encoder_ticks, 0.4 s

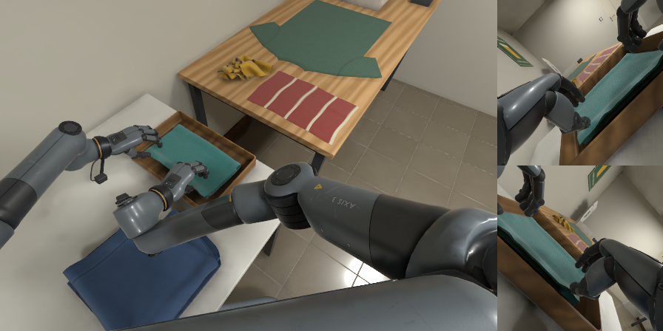R joints 57 -8 -99 60 14 -108 127, 508 95 876, 31 -33 -89, 74 -50 44, 32, tips 17 23 124, 26 71 125, 6 71 124, -15 71 121. L joints 30 47 -34 70 118 -42 -81, 647 222 877, 30 -34 -89, -44 78 -45, 32, tips 17 -23 124, 26 -71 125, 6 -71 125, -15 -71 121. Torso joints 757. Base. Head -9 56. Camera 121 -11 1500, 55 -9 -83, -16 -99 0
2694,1960,920,2736,2211,817,3498,32,17,23,124,26,71,125,6,71,124,-15,71,121,2386,2578,1661,2842,3396,1572,1123,32,17,-23,124,26,-71,125,6,-71,125,-15,-71,121,757,0,0,2048,1946,2686

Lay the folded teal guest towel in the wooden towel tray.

2744,1975,925,2809,2261,766,3509,32,17,23,124,25,71,124,6,71,124,-14,71,121,2368,2643,1662,2931,3400,1586,1180,32,17,-22,124,25,-70,124,6,-71,124,-14,-71,121,757,0,0,2048,1946,2685
